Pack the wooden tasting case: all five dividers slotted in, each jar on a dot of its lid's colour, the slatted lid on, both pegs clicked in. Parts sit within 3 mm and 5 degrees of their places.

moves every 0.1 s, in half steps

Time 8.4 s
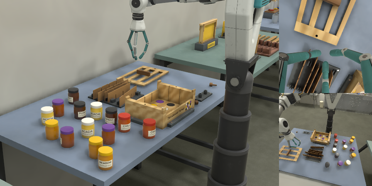C522 R494656772500600500576500435022t500482699i515509700m485509700e584565750

B514556542
B512548537
B509536528
B506523518
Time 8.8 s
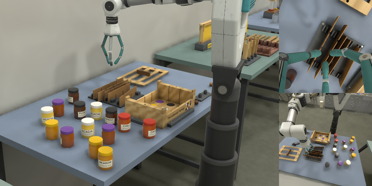C522 R467656747500600501582500443022t500482699i515509700m485509700e556565732

hold
hold
hold
hold
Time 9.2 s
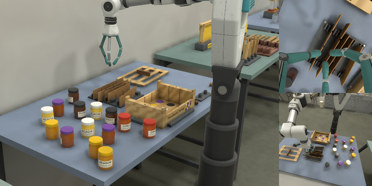C522 R467657748500600500582500443022t500482699i515509700m485509700e553566730

hold
hold
hold
hold
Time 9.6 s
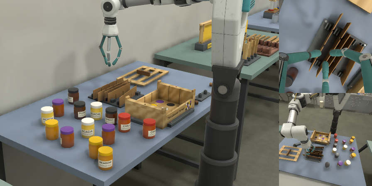C522 R466656746500600500582500443022t500482699i515509700m485509700e553565730

hold
hold
R502496498 B500500500
R502488498
